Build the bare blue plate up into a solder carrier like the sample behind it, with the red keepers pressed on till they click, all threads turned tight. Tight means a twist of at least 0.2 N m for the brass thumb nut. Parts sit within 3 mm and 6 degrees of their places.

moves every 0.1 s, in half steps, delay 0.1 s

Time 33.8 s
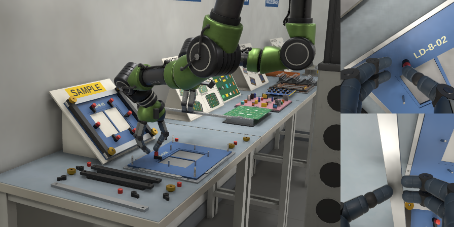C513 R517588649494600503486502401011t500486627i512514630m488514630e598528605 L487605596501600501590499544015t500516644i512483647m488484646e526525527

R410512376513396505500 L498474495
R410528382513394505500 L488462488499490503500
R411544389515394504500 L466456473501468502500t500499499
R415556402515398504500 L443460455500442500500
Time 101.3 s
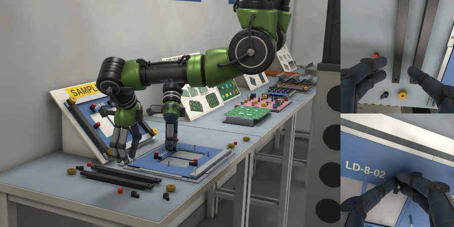C513 R502610621500600500506500600004t500488645i512508647m488511646e577518612 L473595545500600500543500590031t500524645i512477646m488477646e547519507

Rt500501500i500499500m500499500
Rt500499500i500501500m500501500
Rt500498500i500502500m500502500
Rt500496500i500504500m500504500
Rt500495500i500505500m500505500
Rt500493500i500510500m500506500
Rt500494500i500510500m500503500
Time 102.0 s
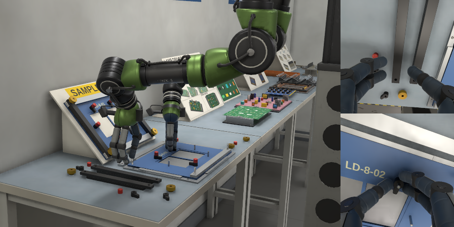C513 R502610621500600500506500600012t500484645i512512647m488515646e577518612 L473595545500600500543500590031t500524645i512477646m488477646e547519507

Rt500495500i500508500
Rt500496500i500505500
R500498500t500499500i500501500
R500488500t500503499i500498499m500498499
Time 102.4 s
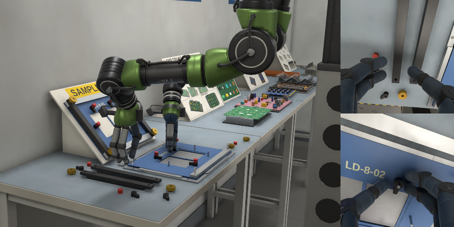C513 R502610621501600500506500600023t500478645i512521646m488517646e577518612 L473595545500600500543500590031t500524645i512477646m488477646e547519507

R501474502t500505499i500496499m500497499
R504446509500504500500
R505426522500512500500t500500501i500499501m500501501
R510418557500532500500t500500501m500500501
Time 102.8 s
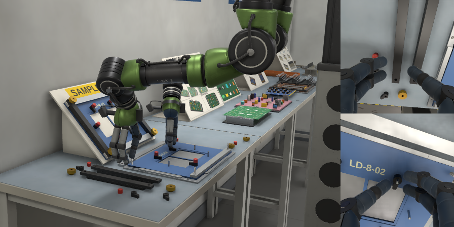C513 R502605622501600500508500600016t500483644i512517645m488515646e578518612 L473595545500600500543500590031t500524645i512477646m488477646e547519507

R514428595500554500500t500502500i500499500m500499500
R521456624500570500500t500500501i500499500m500501500
R521486640502578499500t500499500m500502500
R520514633502576499500
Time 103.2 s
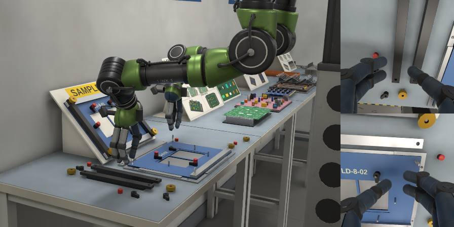C513 R504595637500600499536500593017t500483645i512517646m488516646e583519612 L473595545500600500543500590031t500524645i512477646m488477646e547519507

R518534619502572499500t500499500
R517542591502560499500
R513542564503548501500
R508528538503532501500
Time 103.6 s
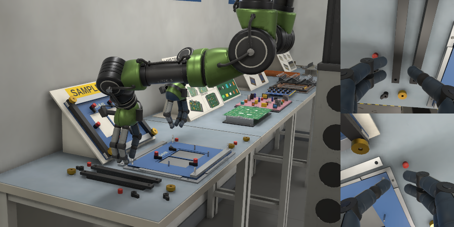C513 R507600655501600499568500573019t500481645i512517646m488517647e582518615 L473595545500600500543500590031t500524645i512477646m488477646e546519507

hold
R502504505
hold
hold
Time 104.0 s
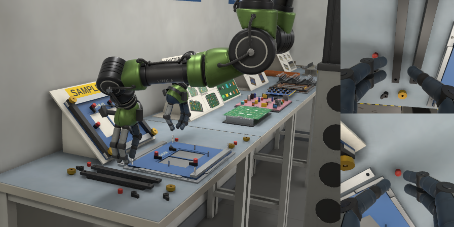C513 R507602659500600500576500565019t500481645i512517646m488517647e582518616 L473595545500600500543500590031t500524645i512477646m488477646e547519507

hold
R501508497
R501520497
R501532497
R501538497
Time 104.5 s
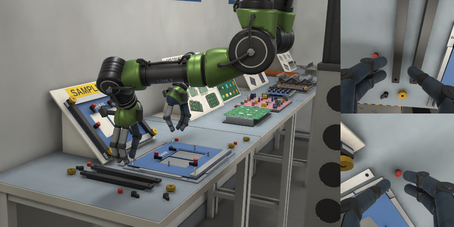C513 R507604658500600500576500565019t500481645i512517646m488517647e582518616 L473595545500600500543500590031t500524645i512477646m488477646e547519507

R501536497
R504534498
R502526499
R502520499
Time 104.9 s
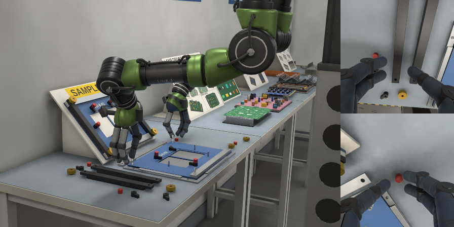C513 R507610658500600500576500565019t500481645i512517646m488517647e580518618 L473595545500600500543500590031t500524645i512477646m488477646e547519507

hold
hold
hold
hold
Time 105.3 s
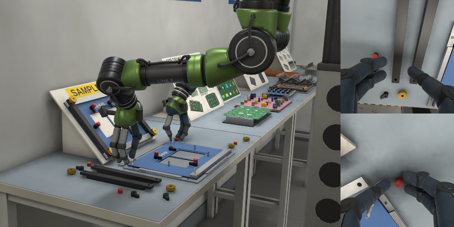C513 R507613658500600500576500565019t500481645i512517646m488517647e579517619 L473595545500600500543500590031t500524645i512477646m488477646e547519507

Rt500504500i500497500m500496500
Rt500505500i500496500m500495500
Rt500505500i500496500
Rt500505500i500496500m500495500
Rt500505500i500496500m500495500
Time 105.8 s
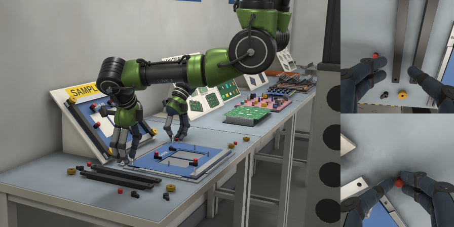C513 R507613658500600500576500565010t500486645i512513646m488513647e579517619 L473595545500600500543500590031t500524645i512477646m488477646e547519507

Rt500505500i500496500m500495500
Rt500505500i500495500m500495500
Rt500499500i500498500m500500499
Rt500504498i500498499m500497498
R502500499
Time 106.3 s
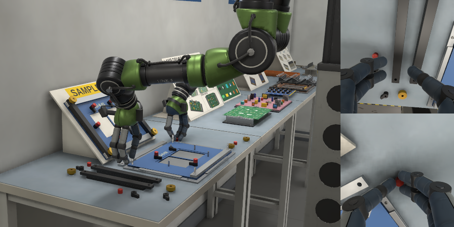C513 R507613658500600500576500565003t500489646i512510647m488510647e579517619 L473595545500600500543500590031t500524645i512477646m488477646e547519507

R502498499t500505498m500496499
R502488499i500498499
R501474497500498500500
R501448488500496500500i500497499
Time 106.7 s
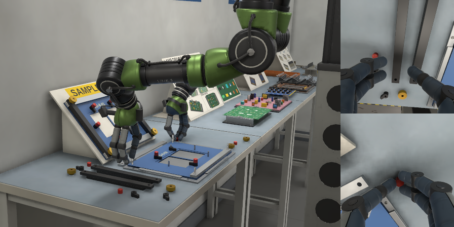C513 R507612658500600500576500565003t500490645i512510647m488510647e579518619 L473595545500600500543500590031t500524645i512477646m488477646e547519507

R497426473500492500500
R495418441500484500500
R492424409500474500500
R489448382500466500500
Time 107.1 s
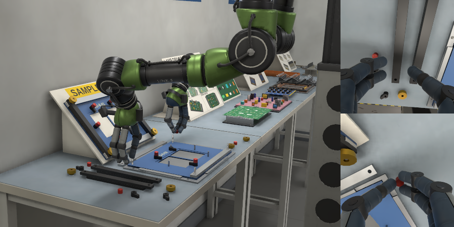C513 R507603654500600500573500568002t500490645i512510647m488509647e583518615 L473595545500600500543500590031t500524645i512477646m488477646e547519507

R488474370500462500500
R489504371498462501500
R491524386497464499500
R491534412498470501500
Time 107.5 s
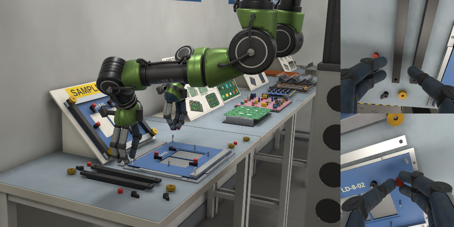C513 R505597635500600501558499581002t500490645i512510647m488509647e589519609 L473595545500600500543500590031t500524645i512477646m488477646e547519507

R496534436498476501500
R499526463
hold
hold
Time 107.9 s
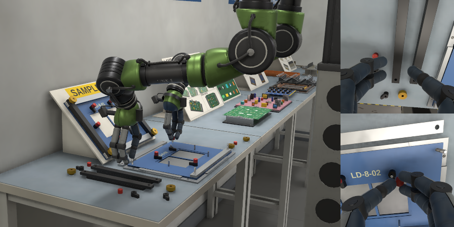C513 R504602623500600500546499589002t500490645i512510647m488509647e588519609 L473595545500600500543500590031t500524645i512477646m488477646e546519507

hold
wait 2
R498500496
R494500492
R493502490
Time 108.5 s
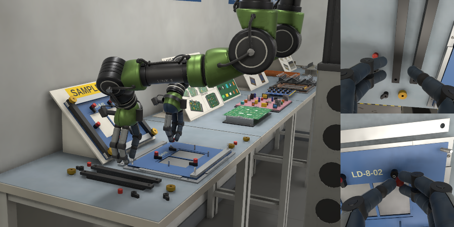C513 R504603622500600500545500589002t500490645i512510647m488509647e588519609 L473595545500600500543500590031t500524645i512477646m488477646e547519507

R494502492
R498504495
R498506496
R500508496500498500500
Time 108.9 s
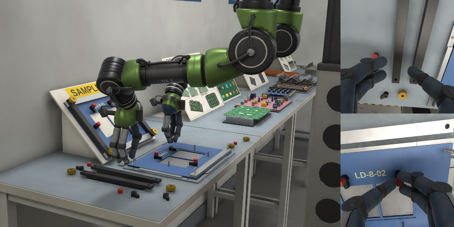C513 R502603621500600500545500589002t500490645i512510647m488509647e587519609 L473595545500600500543500590031t500524645i512477646m488477646e547519507

R501510497
R502510499
R502510499500500500500
R502510499
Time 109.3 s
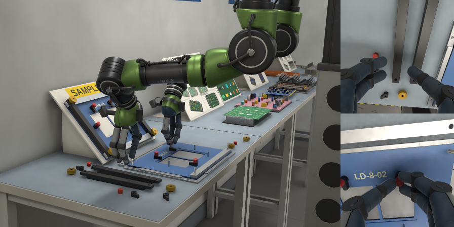C513 R502605621500600500544500590002t500490645i512510647m488509647e586519609 L473595545500600500543500590031t500524645i512477646m488477646e547519507

R502510499
hold
hold
hold
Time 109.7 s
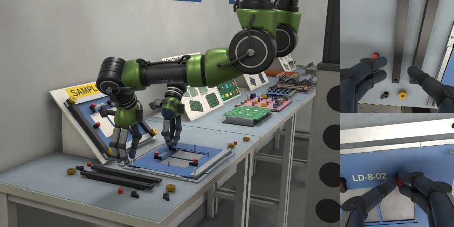C513 R502607620500600500544500590002t500490645i512510647m488509647e586519609 L473595545500600500543500590031t500524645i512477646m488477646e547519507

hold
Rt500502499i500498499m500498499
R502498499t500501500i500499500m500499500
R502496499t500499500i500501500m500501500
R502494499t500497500i500503500m500503500
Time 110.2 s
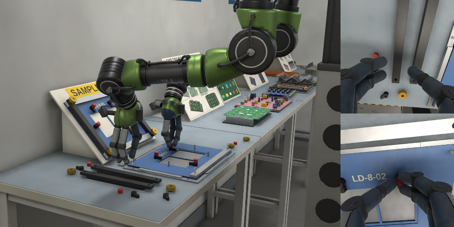C513 R502607621500600500544500590003t500489646i512510647m488510647e586519609 L473595545500600500543500590031t500524645i512477646m488477646e547519507

R502490499t500496500i500504500m500504500
R502486499t500494500i500507500m500506500
R503482501i500504500
R504480505
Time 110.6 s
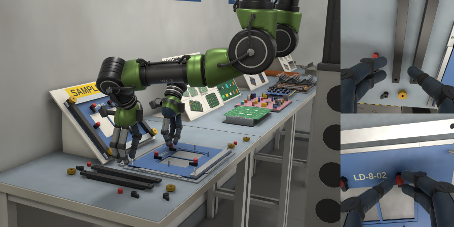C513 R502605620500600500544500590013t500484646i512515647m488514647e586519609 L473595545500600500543500590031t500524645i512477646m488477646e547519507

R508484514
R514490522
R513496525
R512500523
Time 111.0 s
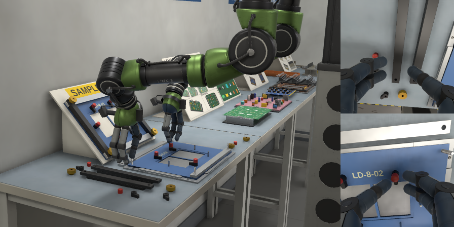C513 R503603623500600500544500590017t500483646i512516647m488517647e587519609 L473595545500600500543500590031t500524645i512477646m488477646e547519507

R509506516
R506510508
R503514503
R500516500
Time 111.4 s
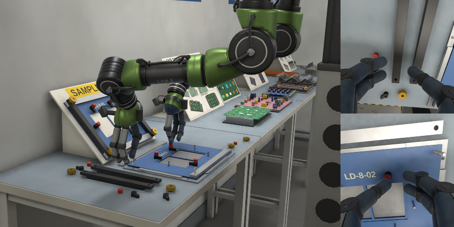C513 R505604625500600500544500590017t500483646i512516647m488517647e587519609 L473595545500600500543500590031t500524645i512477646m488477646e546519507

R502518499
R503520501
Rt500498501
hold
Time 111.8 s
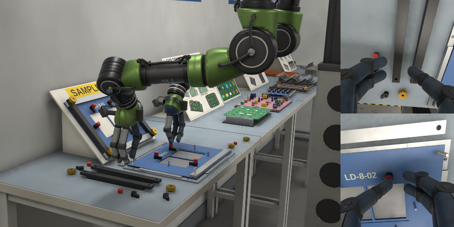C513 R504605625500600499544501590015t500485644i512516647m488517647e586519610 L473595545499600500543500590031t500524645i512477646m488477646e546519507

R503504503t500496502
R503492503
R501480502
R495470494t500497502
R479464472506502499500t500500501
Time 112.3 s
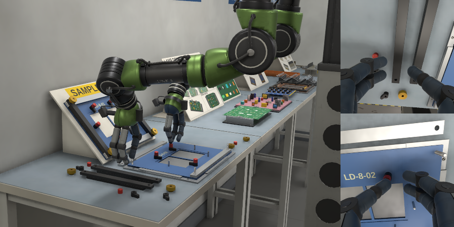C513 R504604625500600500544500590018t500482646i512516647m488517647e587519609 L473595545500600500543500590031t500524645i512477646m488477646e546519507

R457468449511506500500t500501500
R434476426515508500500t500502499
R416486410518508501500
R407494399520508500500
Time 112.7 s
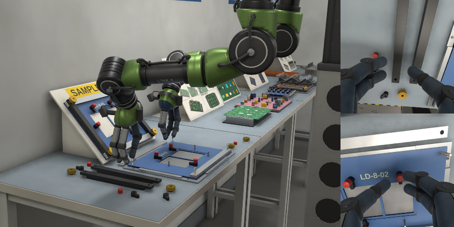C513 R499599619501600505546496588018t500482646i512516647m488517647e586519609 L473595545499600500543500590031t500524645i512477646m488477646e547519507

R403500395520510500500
R402504393521510502500
R405508396519510503500
R413510403519510503500
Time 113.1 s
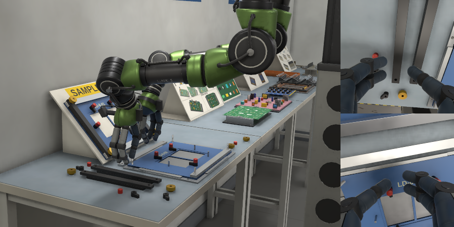C513 R483599603502599516551485585017t500483646i512516647m488517647e574517607 L472595545500600500543500590031t500524645i512477646m488477646e546519507

R424512413519508503500
R442510434515506504500
R459508453512506503500
R477504473
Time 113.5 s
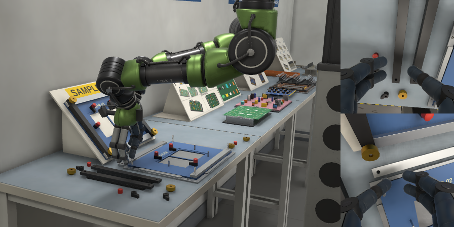C513 R470601589502596527555476580017t500483646i512516647m488517647e558513601 L473595545500600500543500590031t500524645i512477646m488477646e547519507

hold
hold
hold
hold
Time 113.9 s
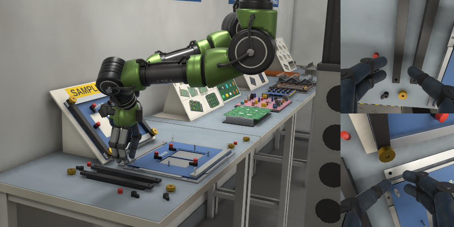C513 R466602586502595530557474578017t500483646i512516647m488517647e553510599 L473595545500600500543500590031t500524645i512477646m488477646e547519507

hold
hold
R501500502
R502500504
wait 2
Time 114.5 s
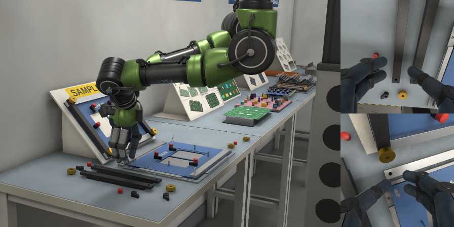C513 R466602586502595530557474578017t500483646i512516647m488517647e553510599 L473595545500600500543500590031t500524645i512477646m488477646e547519507

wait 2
R503504501t500492500i500508500m500508500
R503508501t500485500i500515500m500515500
R503514501
R503518501
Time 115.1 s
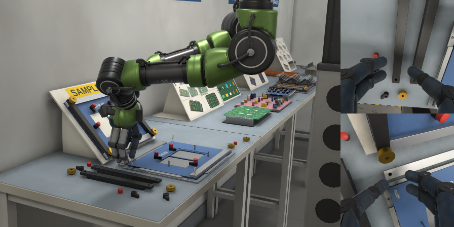C513 R466603586502595530557474578029t500476646i512523647m488523647e553510599 L473595545500600500543500590031t500524645i512477646m488477646e547519507

R504522500
R503522501
R503520501
R503520501
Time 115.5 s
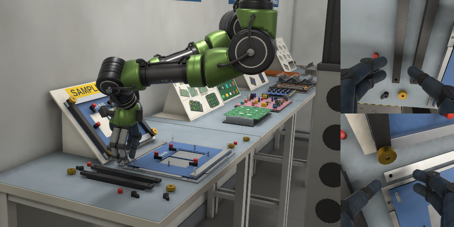C513 R466606586502595530557474578046t500468646i512531647m488531647e551509599 L473595545500600500543500590031t500524645i512477646m488477646e547519507

R503518501
R503514501
R503510501
hold
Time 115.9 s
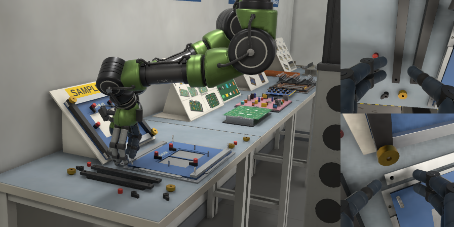C513 R466609586502595530557474578046t500468646i512531647m488532647e549508598 L473595545500600500543500590031t500524645i512477646m488477646e547519507

R502502499
hold
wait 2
R505498506
R507498510
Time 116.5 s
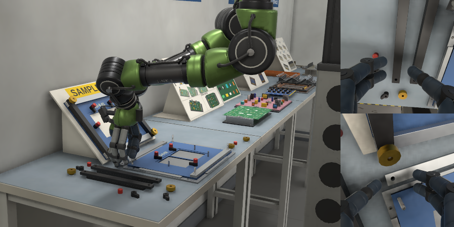C513 R466610586502595530557474578046t500468646i512531647m488532647e548508598 L473595545500600500543500590031t500524645i512477646m488477646e547519507

R512498517
R511498519
R516498526
R519500533
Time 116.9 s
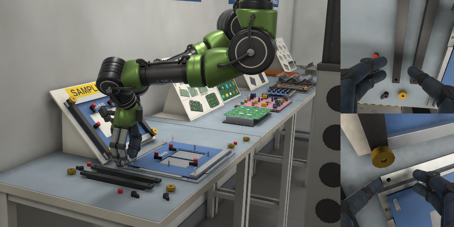C513 R467610588502595530557475578046t500468646i512531647m488532647e550509599 L473595545500600500543500590031t500524645i512477646m488477646e547519507

R525500546
R532502556
R538504566
R542504575t500502500
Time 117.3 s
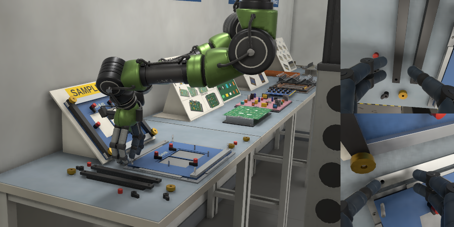C513 R470609594501596529557475578048t500466646i512531647m488532647e555511602 L473595545500600500543500590031t500524645i512477646m488477646e547519507

R543504582
R546504584t500503500
R546504584
R547504586
